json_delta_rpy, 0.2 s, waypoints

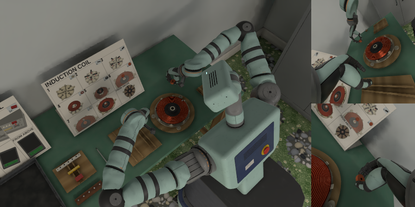R 536 -50 837, 0 0 -100, 99 11 0, 17, tips 13 25 104, 20 54 105, 6 56 105. L 427 214 878, -1 0 -100, -57 82 0, 15, tips 13 -20 105, 12 -59 105, 6 -37 62. Base. Camera -51 561 1960, 41 -35 -84, -65 -76 0

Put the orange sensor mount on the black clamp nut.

{"right": {"position": {"x": -38.2, "y": 35.3, "z": -0.5}, "rotation": {"roll": -0.1, "pitch": 0.0, "yaw": 1.0}, "grip": 0.01, "thumb": {"thumb_x": 0.7, "thumb_y": 13.2, "thumb_z": -4.0}, "index": {"index_x": -0.6, "index_y": -6.5, "index_z": -2.0}, "middle": {"middle_x": -0.6, "middle_y": -7.4, "middle_z": -2.6}}, "left": {"position": {"x": 0.1, "y": 0.0, "z": 0.0}, "thumb": {"thumb_x": 0.1, "thumb_y": 0.0, "thumb_z": 0.0}, "index": {"index_x": 0.0, "index_y": -0.4, "index_z": 0.4}, "middle": {"middle_x": 0.0, "middle_y": -0.1, "middle_z": -0.5}}, "base": {"forward": 0.1, "left": 0.1, "turn_left": 0.0}}
